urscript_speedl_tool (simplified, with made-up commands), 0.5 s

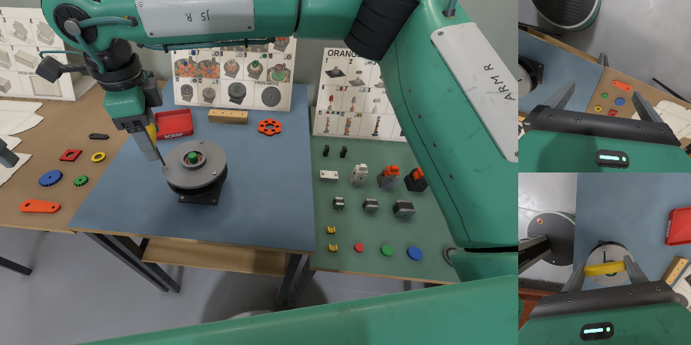R -205 299 330, 0 100 1, -27 -1 96, 71. L -444 256 232, 0 100 0, -99 0 -14, 110. Base. Camera 491, 0 77 64, 100 0 0

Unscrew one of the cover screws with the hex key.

right: speedl(in_tool([-0.001, 0.001, -0.001, 0.00, 0.01, 2.25]), a=5)
right: rq_move(113)
left: speedl(in_tool([0.000, 0.000, 0.000, 0.00, 0.00, 0.00]), a=5)
left: rq_move(0)
set_base([0.000, 0.000, 0.000])
